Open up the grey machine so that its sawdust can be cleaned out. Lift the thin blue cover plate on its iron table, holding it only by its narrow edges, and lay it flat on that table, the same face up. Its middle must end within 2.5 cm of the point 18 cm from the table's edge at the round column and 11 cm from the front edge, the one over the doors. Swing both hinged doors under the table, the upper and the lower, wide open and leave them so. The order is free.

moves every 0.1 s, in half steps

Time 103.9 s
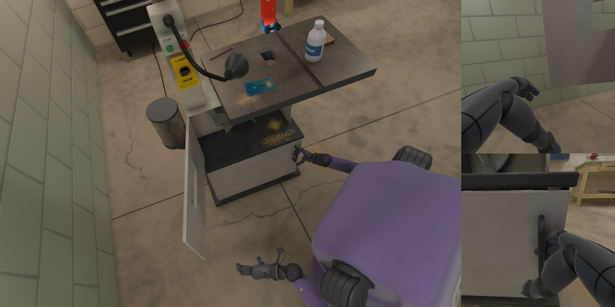C557 R566841447436577497495500600051t517507606i526574606m507574606e654787384 L491800293448574543584535540082t517511604i526408607m507408607e578780222

R486504466500498500500
R506502445500496500500
R517500420499494498500
R521498403501492497500
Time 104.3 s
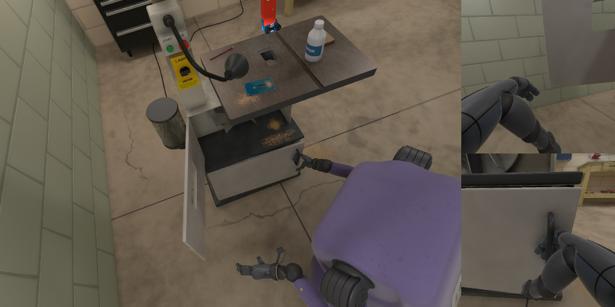C557 R565843436436577495492500600053t517507606i526575606m507575606e657788376 L491800293448574543584535540082t517511604i526408607m507408607e578780222

R520498399501492497500i500498500m500498500 L500498500
R515498402501492497500
R514498407501490497500e527494448
R512498420501492497500e529492471
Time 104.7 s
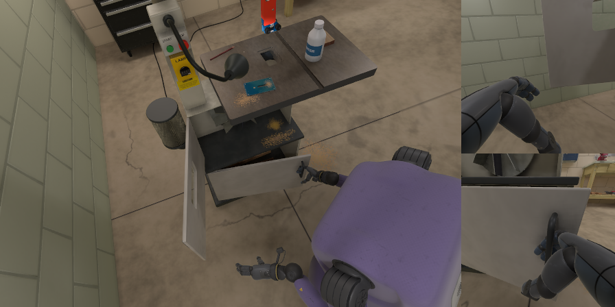C557 R569843415438578492486499599052t517506606i526574606m507574606e664788362 L491800293448574543584535541082t517511604i526408607m507408607e578780222

R510498435501494497500e523492479
R506498464 L502498499
hold
Rm500501500
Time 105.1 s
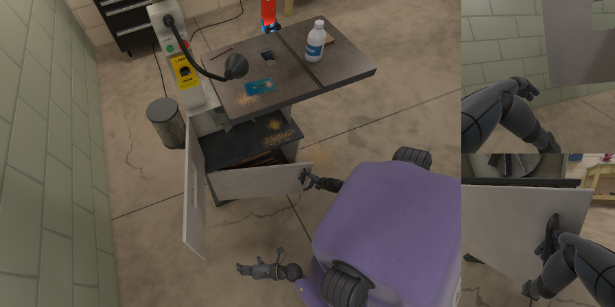C557 R570843406439579491484499599052t517506606i526574606m507574606e667787358 L491800293448574543584535540082t517511604i526408607m507408607e578780222

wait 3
R503498501
hold
R503498501
hold
hold
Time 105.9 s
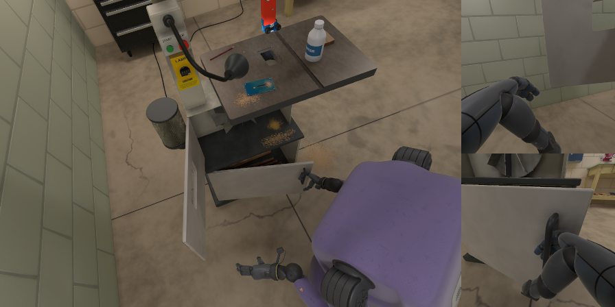C557 R570843406439579490483499599052t517506606i526574606m507574606e667787359 L491800292448574543584535541082t517511604i526408607m507408607e578779222

R531490505
R561482508500498500500
R587476513500498500500i500498500m500498500
R599470517500496500500m500496500
